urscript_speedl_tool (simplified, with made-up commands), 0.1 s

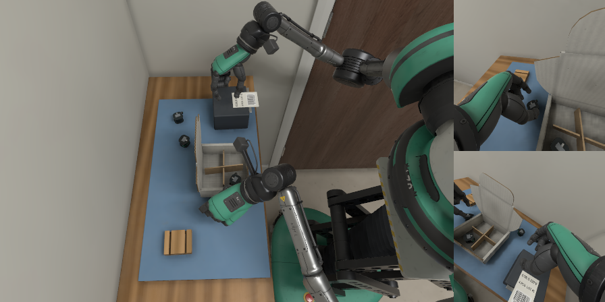R 8 626 542, 4 97 -25, -98 -1 -20, 21, tips 15 22 124, 16 72 125, 7 43 74, -10 40 66, -21 39 59. L -29 721 266, -28 90 34, 77 0 63, 24, tips 15 -20 124, 15 -74 126, 6 -43 74, -10 -41 66, -21 -39 60. Base. Camera 799, 1 87 50, 100 -1 0

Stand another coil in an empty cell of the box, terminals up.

right: speedl(in_tool([0.000, 0.000, 0.000, 0.00, 0.00, 0.00]), a=5)
right: rq_move(199)
right: set_thumb([0.000, 0.000, 0.000])
right: set_index([0.000, 0.000, 0.000])
right: set_middle([0.000, 0.000, 0.000])
right: set_ring([0.000, 0.000, 0.000])
right: set_little([0.000, 0.000, 0.000])
left: speedl(in_tool([-0.022, -0.001, 0.031, 0.01, -0.06, 0.00]), a=5)
left: rq_move(191)
left: set_thumb([0.000, 0.000, 0.000])
left: set_index([0.000, 0.000, 0.000])
left: set_middle([0.000, 0.000, 0.000])
left: set_ring([0.000, 0.000, 0.000])
left: set_little([0.000, 0.000, 0.000])
set_base([0.000, 0.000, 0.00])
